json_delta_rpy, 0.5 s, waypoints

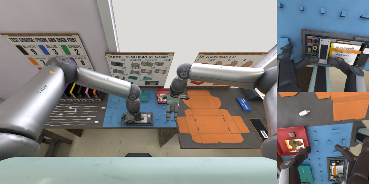R 475 -207 77, 0 0 -100, -100 1 0, 65, tips 0 -42 145, 23 103 129, 0 41 146, -23 103 129. L 399 28 14, 0 1 -100, 4 -100 -1, 18, tips 0 19 128, 23 -86 141, 0 -16 130, -23 -88 141. Base. Head 0 54. Camera 129 -2 724, 59 0 -81, 0 -100 0

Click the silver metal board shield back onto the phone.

{"right": {"position": {"x": 0.1, "y": 0.0, "z": -0.3}, "thumb": {"thumb_x": 0.0, "thumb_y": 0.1, "thumb_z": 0.1}, "middle": {"middle_x": 0.0, "middle_y": 0.4, "middle_z": 0.1}, "ring": {"ring_x": 0.0, "ring_y": -0.6, "ring_z": 0.7}}, "left": {"position": {"x": -0.2, "y": -0.9, "z": 2.7}, "rotation": {"roll": -0.6, "pitch": 0.2, "yaw": 0.1}, "grip": 0.24, "thumb": {"thumb_x": 0.0, "thumb_y": 4.5, "thumb_z": 0.0}, "index": {"index_x": 0.0, "index_y": -0.5, "index_z": -0.7}, "middle": {"middle_x": 0.0, "middle_y": -7.5, "middle_z": -0.2}, "ring": {"ring_x": 0.0, "ring_y": -0.5, "ring_z": 0.3}}, "base": {"forward": -0.1, "left": -0.2, "turn_left": 0.0}, "head": {"pan": 0.2, "tilt": 0.0}}
